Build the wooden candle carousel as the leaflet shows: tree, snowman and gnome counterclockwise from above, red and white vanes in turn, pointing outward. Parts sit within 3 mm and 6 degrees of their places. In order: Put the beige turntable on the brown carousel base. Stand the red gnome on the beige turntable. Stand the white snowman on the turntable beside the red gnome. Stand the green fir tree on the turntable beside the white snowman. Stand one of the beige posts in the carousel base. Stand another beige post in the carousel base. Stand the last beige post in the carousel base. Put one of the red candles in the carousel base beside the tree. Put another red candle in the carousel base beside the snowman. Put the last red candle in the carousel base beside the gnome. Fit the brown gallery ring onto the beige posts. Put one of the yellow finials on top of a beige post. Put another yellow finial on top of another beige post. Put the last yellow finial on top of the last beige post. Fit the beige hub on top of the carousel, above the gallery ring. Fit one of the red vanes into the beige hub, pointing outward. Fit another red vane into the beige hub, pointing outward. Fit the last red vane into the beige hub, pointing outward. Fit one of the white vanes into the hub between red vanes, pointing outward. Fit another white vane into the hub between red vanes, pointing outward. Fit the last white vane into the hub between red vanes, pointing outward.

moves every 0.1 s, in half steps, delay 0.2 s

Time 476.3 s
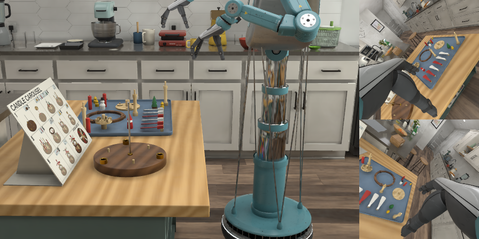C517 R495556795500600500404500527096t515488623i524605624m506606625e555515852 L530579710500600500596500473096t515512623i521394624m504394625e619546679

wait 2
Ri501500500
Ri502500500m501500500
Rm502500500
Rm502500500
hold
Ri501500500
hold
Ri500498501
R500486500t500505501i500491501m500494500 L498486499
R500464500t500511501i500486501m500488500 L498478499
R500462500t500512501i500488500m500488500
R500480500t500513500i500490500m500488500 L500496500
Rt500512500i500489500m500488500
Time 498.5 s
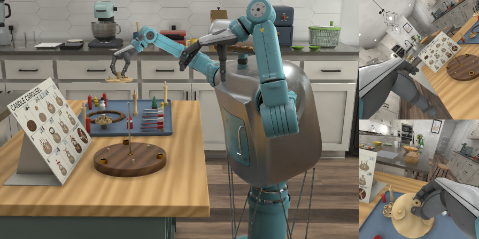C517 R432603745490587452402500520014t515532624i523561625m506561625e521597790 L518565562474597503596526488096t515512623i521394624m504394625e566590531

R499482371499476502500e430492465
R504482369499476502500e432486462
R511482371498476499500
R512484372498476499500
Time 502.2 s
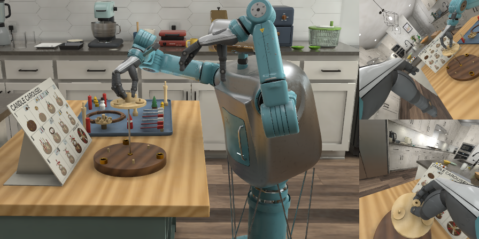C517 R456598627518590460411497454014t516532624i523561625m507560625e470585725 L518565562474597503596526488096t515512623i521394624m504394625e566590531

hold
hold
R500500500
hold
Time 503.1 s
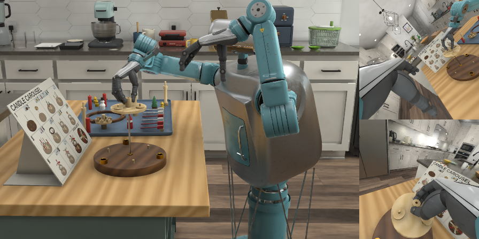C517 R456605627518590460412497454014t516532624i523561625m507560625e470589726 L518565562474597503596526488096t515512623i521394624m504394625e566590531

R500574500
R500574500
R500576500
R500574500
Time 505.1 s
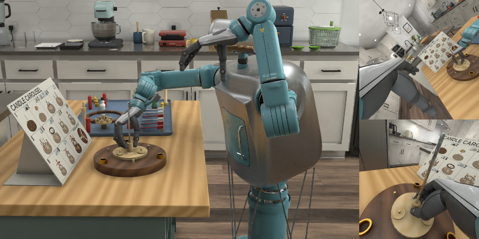C517 R456644627518590460412497454019t516529624i523564626m507563625e470609731 L518565562474597503596526488096t515512623i521394624m504394625e566590531

hold
hold
hold
hold
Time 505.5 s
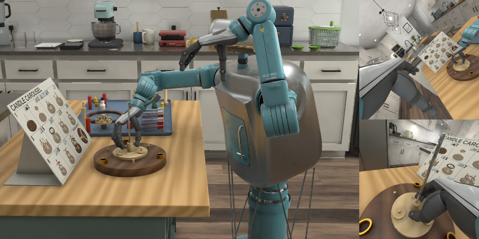C517 R456644627518590460412497453038t516520624i523574626m507573625e470609731 L518565562474597503596526488096t515512623i521394624m504394625e566590531

R497488505
R495470513
R490446522
R487426532e502456524
R485416542502500501500e506450533
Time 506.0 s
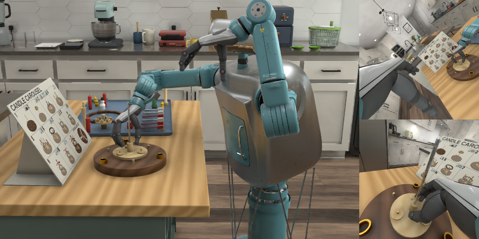C517 R455639629518590460411497454039t516520624i523574626m507574625e470606733 L518565562474597503596526488096t515512623i521394624m504394625e566590531

R488414555503500502500e512452541
R489436577506500501500
R492472601511500504500
R493502615515498506500t499500500
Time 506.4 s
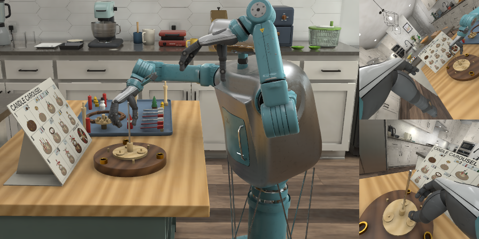C517 R452622639516591461411496454039t516520624i523574626m507574625e473597743 L518565562474597503596526488096t515512623i521394624m504394625e567590531

R494512621518498508500
R494514621521500507500
R494514621521500507500e557492578
R494516621521498507500
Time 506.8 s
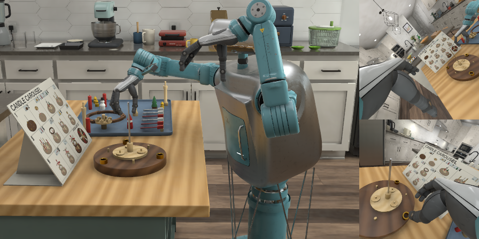C517 R450622664512595472412497453039t515520624i523574626m507574625e482597761 L518565562474597503596526488096t515512623i521394624m504394625e566590531

R494516621523498508500
R496516617521500507500
R496516614519500506500
R495516607517498507500
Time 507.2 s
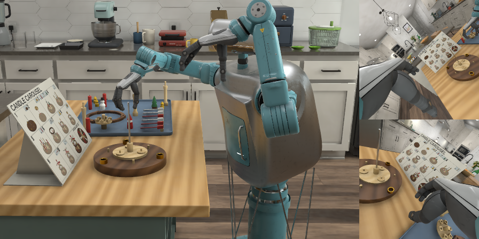C517 R449626690506599487412499452039t515520624i523574626m507574625e496597776 L518565562474597503596526488096t515512623i521394624m504394625e566590531

R495518596515500506500
R495520578511500504500
R497522558508500502500
R497526537
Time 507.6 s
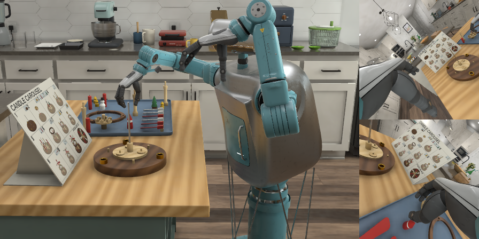C517 R447629713501600498413500452039t515520624i523574626m507574625e509598785 L518565562474597503596526488096t515512623i521394624m504394625e566590531

R497528517
R500524504
R501512498
hold
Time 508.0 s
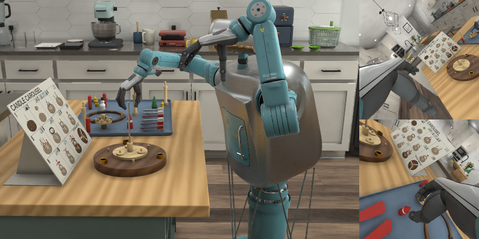C517 R447634719500600500413500451039t515520624i523574626m507574625e513599787 L518565562474597503596526488096t515512623i521394624m504394625e566590531

hold
R500500500
R497508501
R495524502
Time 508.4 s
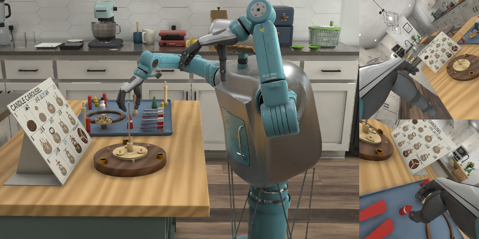C517 R447636719500600500413500451039t515520624i523574626m507574625e513599787 L518565562474597503596526488096t515512623i521394624m504394625e566590531

R495542502
R497554501
R500558500
R500552500
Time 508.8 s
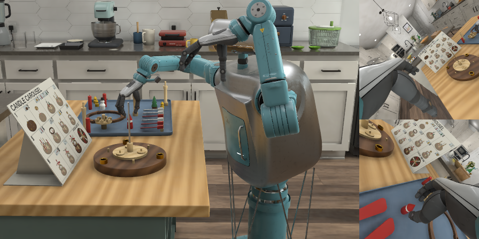C517 R446642720500600500413500451039t515520624i523574626m507574625e513599787 L518565562474597503596526488096t515512623i521394624m504394625e566590531

R500540500
R500528500
R500518500
hold
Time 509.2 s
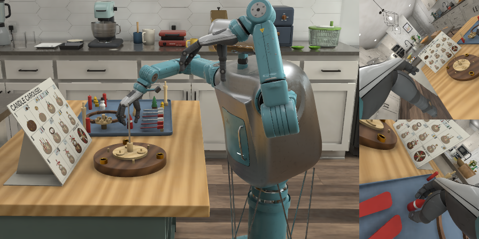C517 R446653720500600500413500452039t515520624i523574626m507574625e514601787 L518565562474597503596526488096t515512623i521394624m504394625e566590531

hold
hold
Rt500505500i500494499m500496500
hold
Ri500495500m500496500
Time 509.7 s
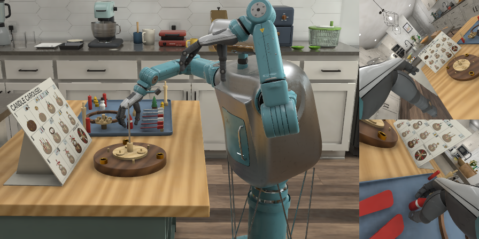C517 R446654720500600500413500451037t515521624i523573625m507573625e514601787 L518565562474597503596526488096t515512623i521394624m504394625e566590531

Rt500504500i500497500m500496500
Ri500497500m500496500
Rt500504500i500496500m500496500
Rt500504500i500496500m500496500
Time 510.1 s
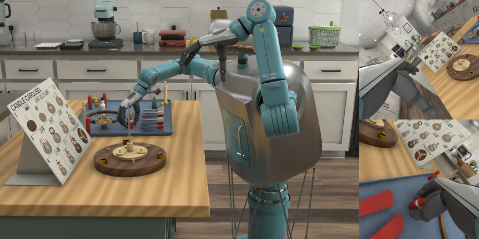C517 R446653720500600500413500451026t515526624i523567625m507567625e514601787 L518565562474597503596526488096t515512623i521394624m504394625e566590531

Rt500504500i500496500m500496500
Rt500499500i500501500m500496500
Rt500501500i501500500m499500500
Rt501506498i500497499m500499499
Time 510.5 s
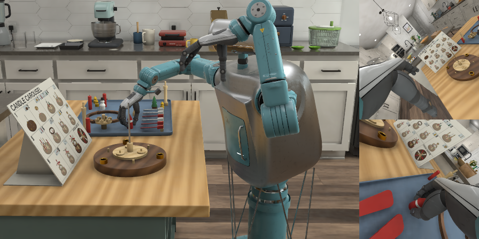C517 R446653720500600500413500451021t515528625i524564625m507563625e514601787 L518565562474597503596526488096t515512623i521394624m504394625e566590531

Rt501511497i499495499m500497498
R501488498t501508498i499496499m500497499
R500466496t500508498
R502454471i499495499m500497499
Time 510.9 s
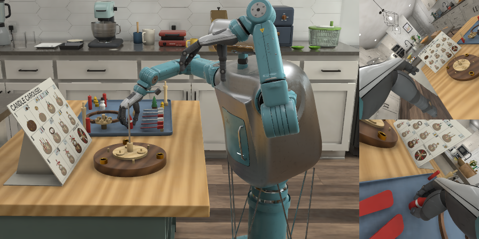C517 R446653719500600500413500452018t515530624i524564625m506563625e514601787 L518565562474597503596526488096t515512623i521394624m504394625e566590531

R506460432m500496498
R511468398500498500500t501508498e424502460
R510472380t501509498e407498441
R511474373t501510498i499494499m500496499e399496423
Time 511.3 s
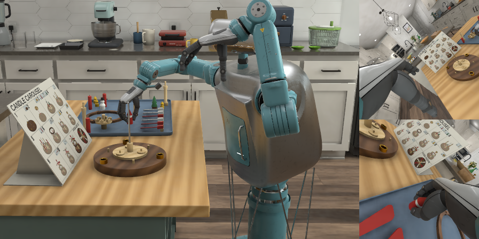C517 R447645710500600500413500451018t515530624i523563625m506563625e509601785 L518565562474597503596526488096t515512623i521394624m504394625e566590531

R513476370t501512497i499493498m500495499e402496413
R513476370e407494400
R512476372t501512497m500494498e417488387
R512478372e429486382
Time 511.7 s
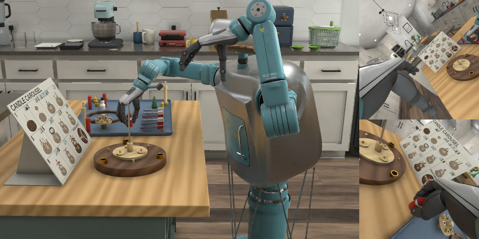C517 R450639683500600500413500451018t515530624i523563626m506563625e488600769 L518565562475597503596526488096t515512623i521394624m504394625e566590531

R512478372e442484378
R513480379e456486382
R512484392e471486392
R510492409
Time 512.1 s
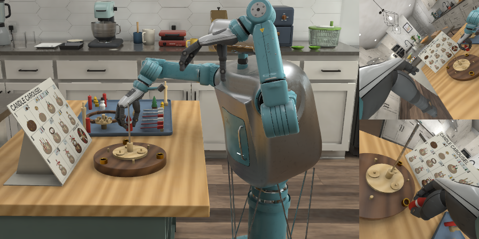C517 R453635655500600501413500451018t515530624i523563625m507563625e473597744 L518565562474597503596526488096t515512623i521394624m504394625e566590531

R508502429
R505514455
R502524480
R500524496
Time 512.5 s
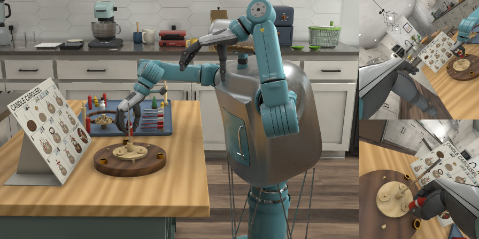C517 R455634637500600501413501451018t515530624i523563625m507563625e468596721 L518565562474597503596526488096t515512623i521394624m504394625e566590531

hold
hold
hold
R498502503497500501500
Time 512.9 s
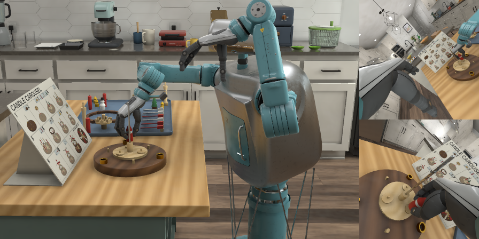C517 R455637636500600500413500451018t515530624i523563625m507563625e468598721 L518565562474597503596526488096t515512623i521394624m504394625e566590531

R494504506493500501500
R494506506493500501500
R496510503496500500500
R498512499
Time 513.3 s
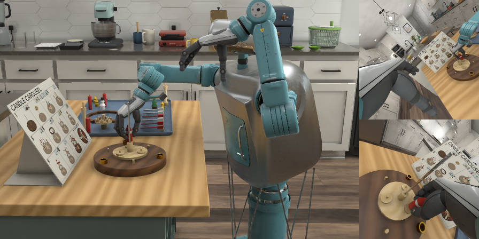C517 R454638637500600497413498451018t515530624i523563625m507563625e468599724 L518565562474597503596526488096t515512623i521394624m504394625e566590531

R500512500
R500510500
R500510500
R500512500
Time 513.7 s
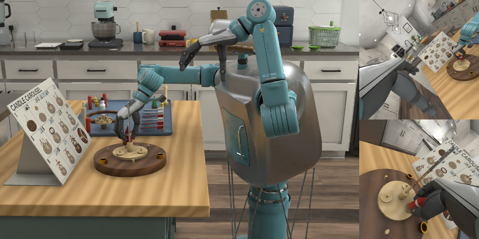C517 R454641637500600496413498451018t515530624i523563625m507563625e469601724 L518565562474597503596526488096t515512623i521394624m504394625e566590531

R500512500
R500510500
hold
hold
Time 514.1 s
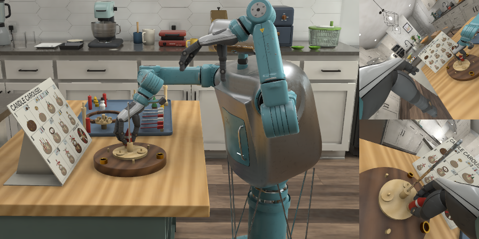C517 R454643637500600496413498451018t515530624i523563625m507563625e469602724 L518565562474597503596526488096t515512623i521394624m504394625e566590531

Rt501510497i500494498m499495498
Rt500504499i500498499m500498499
Rt500499500i500501500m500501500
Rt500499500
Rt500498500i499502500m500502500
Rt500498500i499502500m500503500
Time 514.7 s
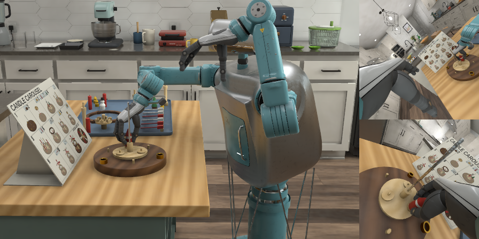C517 R454643637500600496413498451021t515528624i524564625m506564625e469602724 L518565562474597503596526488096t515512623i521394624m504394625e566590531

Rt500495500i500506500m500506500
Rt500490500i500510500m500510500
Rt501492500
Ri500505500
hold
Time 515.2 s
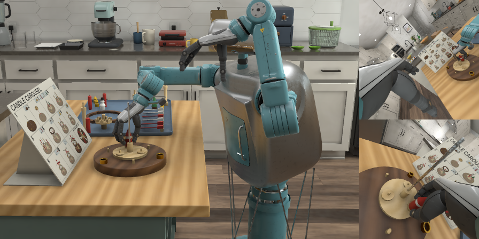C517 R454643637500600496413498451032t514523624i523571625m506570625e469602724 L518565562474597503596526488096t515512623i521394624m504394625e566590531

hold
R500498500
R499478502
R499456506e501470503
R490452534500504500500e504468530
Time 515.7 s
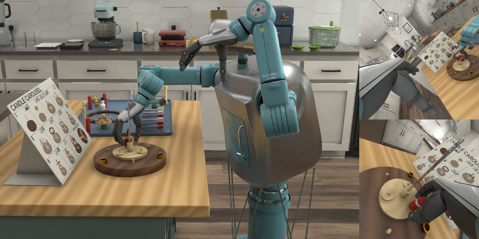C517 R454643637500600496413498451042t515519624i523575625m506575625e469602724 L518565562474597503596526488096t515512623i521394624m504394625e566590531

R480462569500508500500e511478559
R468478601500514500500
R463488619501518498500
R462496625503520499500
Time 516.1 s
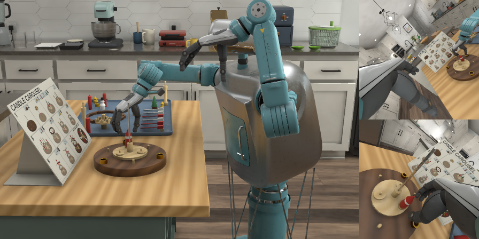C517 R451634647499600496411498455042t515518624i523575625m506575625e471597736 L518565562474597503596526488096t515512623i521394624m504394625e566590531

R462498625503522499500
R461498627503524499500e549496589
R459498626500526500500
R460498624500526500500
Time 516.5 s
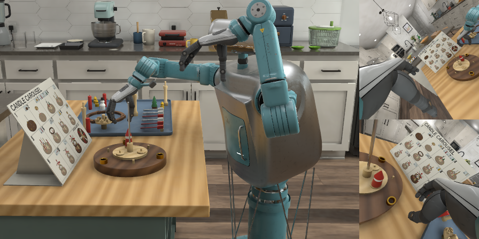C517 R442633674499600497405498469042t515518624i523575625m506575625e479598757 L518565562474597503596526488096t515512623i521394624m504394625e567590531

R462500625503526499500
R462498625503528499500
R462498625503530499500
R461498627503530499500
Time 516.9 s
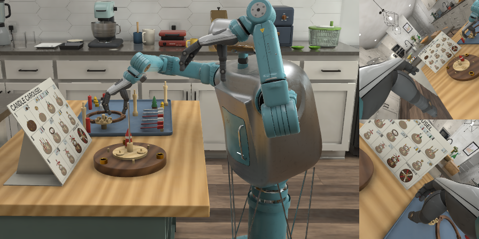C517 R435632697499600497401499485042t515518624i523575625m506575625e488598769 L518566562474597503596526488096t515512623i521394624m504394625e567590531

R461498627503528499500
R460498624502528501500
R460498624502528501500
R462500625503528499500
